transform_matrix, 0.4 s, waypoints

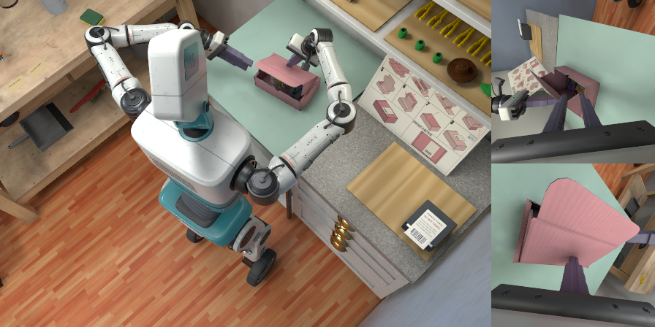R 573 21 117, 0 47 -88, -17 87 47, 0. L 471 148 135, 29 -76 -59, -19 56 -81, 30. Base. Camera -258 -545 1530, 26 30 -92, 58 -81 -10
right matrix: -0.985 -0.172 -0.001 0.573 -0.152 0.868 0.472 0.021 -0.081 0.465 -0.881 0.117; gripper: 0.000
left matrix: -0.939 -0.191 0.286 0.471 -0.343 0.558 -0.755 0.148 -0.015 -0.807 -0.590 0.135; gripper: 0.030
base: 0.000 0.000 0.000

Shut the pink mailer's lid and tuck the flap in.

right matrix: -0.985 -0.172 -0.001 0.573 -0.152 0.869 0.472 0.021 -0.080 0.465 -0.882 0.116
left matrix: -0.900 -0.426 0.088 0.478 -0.193 0.212 -0.958 0.154 0.390 -0.880 -0.273 0.156
